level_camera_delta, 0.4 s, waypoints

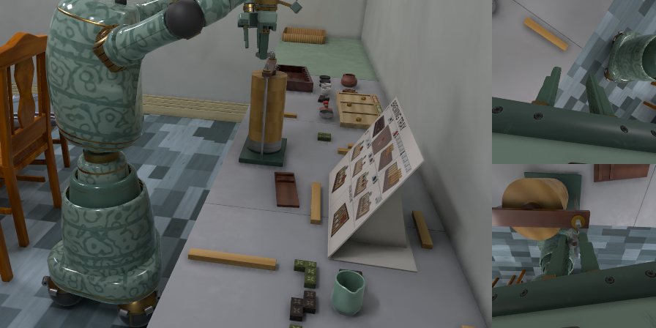R 60 274 1283, -1 100 -1, 12 0 -99, 16. L 44 352 1804, 7 92 -37, -98 -1 -21, 38. Base. Camera 618, 2 44 90, 100 -4 0

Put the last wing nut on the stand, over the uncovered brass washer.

R507503496500500500485 L500500500500500500501 B500500500
